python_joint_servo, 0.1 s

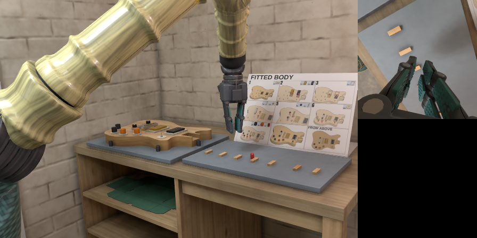R joints 143 39 21 96 -50 -63 -15, 765 -400 1000, 1 1 -100, 60 -80 -1, 16. Torso joints 571. Camera -277 -815 1257, 84 51 -20, 50 -86 -6
arm.servo_j([2.492, 0.686, 0.362, 1.670, -0.864, -1.098, -0.259])
arm.gripper.move(0.016)
torso.move(0.571)

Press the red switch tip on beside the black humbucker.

arm.servo_j([2.486, 0.726, 0.339, 1.651, -0.893, -1.105, -0.350])
